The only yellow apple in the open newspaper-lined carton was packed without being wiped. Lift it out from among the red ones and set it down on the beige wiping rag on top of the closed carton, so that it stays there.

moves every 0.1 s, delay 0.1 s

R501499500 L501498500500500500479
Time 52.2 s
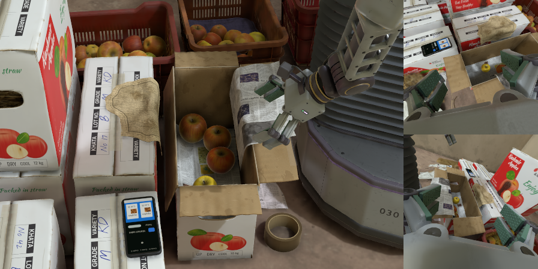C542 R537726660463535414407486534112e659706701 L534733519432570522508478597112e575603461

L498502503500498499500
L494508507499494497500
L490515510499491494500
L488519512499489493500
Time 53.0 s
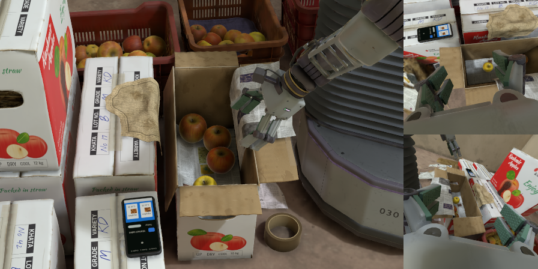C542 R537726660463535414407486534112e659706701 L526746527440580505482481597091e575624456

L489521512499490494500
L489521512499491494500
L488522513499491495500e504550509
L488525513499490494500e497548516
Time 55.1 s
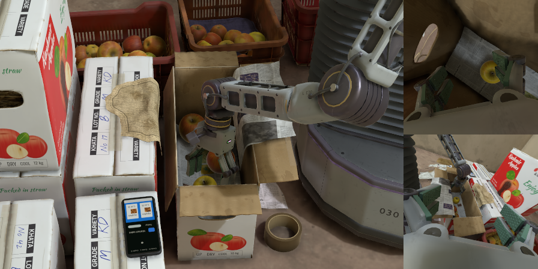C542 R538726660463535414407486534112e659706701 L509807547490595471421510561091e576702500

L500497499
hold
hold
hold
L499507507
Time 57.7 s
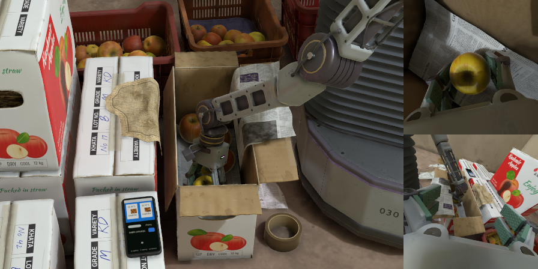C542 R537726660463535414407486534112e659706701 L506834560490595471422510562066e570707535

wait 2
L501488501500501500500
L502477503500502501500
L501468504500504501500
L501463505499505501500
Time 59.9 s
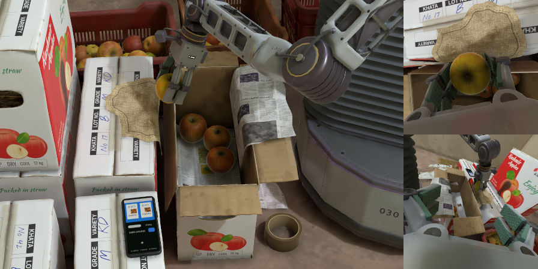C542 R537726660463535414407486534112e659706701 L481763582462591482474508596066e557692508

L459494509500507502500
L465496507500506502500
L473497505500505502500
L485498503
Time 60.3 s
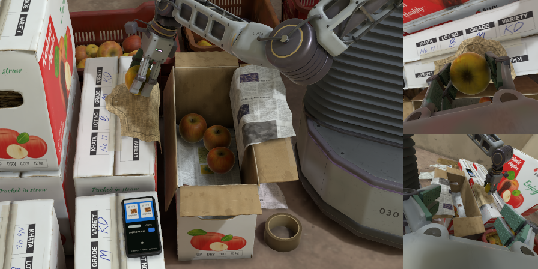C542 R537726660463535414407486534112e659706701 L462761586459590486484508598066e550689518

hold
hold
L501498499
L500499499
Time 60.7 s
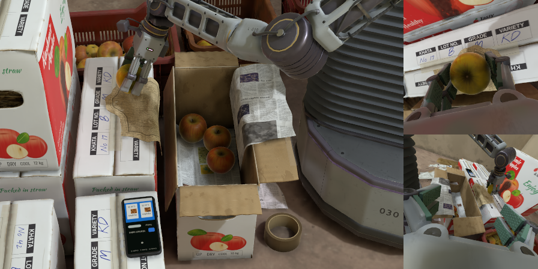C542 R537726660463535414407486534112e659706701 L458760587458590487487508599066e549688520

L500506500
L501514500
L501517500
L501515500
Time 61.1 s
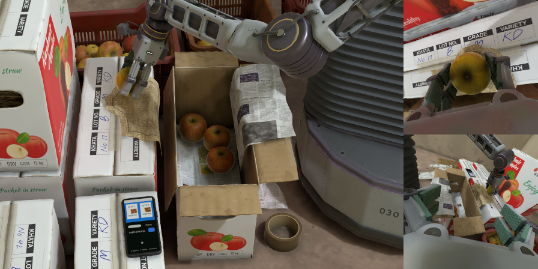C542 R537726660463535414407486534112e659706701 L458764587458590487486508599066e549689522

L501511499
L501507499
L501502500
hold
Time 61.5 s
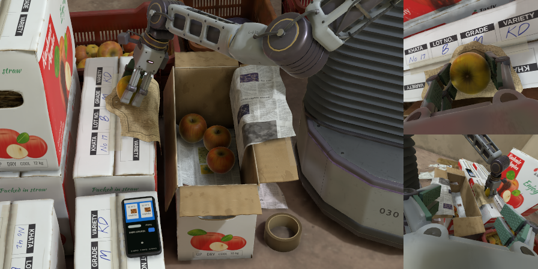C542 R537726660463535414407486534112e659706701 L458769587458590487486508599066e550690524

hold
L502502500501500500526
hold
hold
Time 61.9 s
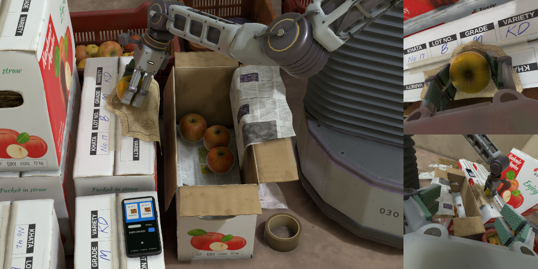C542 R537726660463535414407486534112e659706701 L458770587458590487486508599075e550690524

L500498500500500500500
hold
hold
L502493500500500500520
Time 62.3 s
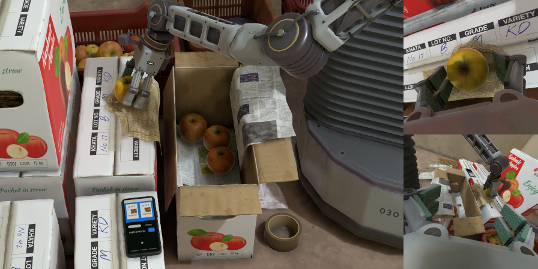C542 R537726660463535414407486534112e659706701 L458770587458590487486508599092e550690524

L505482501
L508469503500500501500
L510459503501500504500
L513454503503500508500
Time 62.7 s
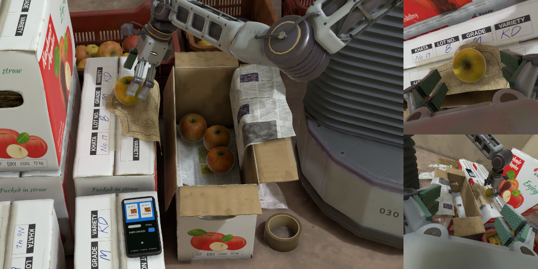C542 R537726660463535414407486534112e659706701 L461761588456589488487507599112e550689520

L515453503504500511500
L516458502503500512500
L514467501503500511500
L511477500502500508500
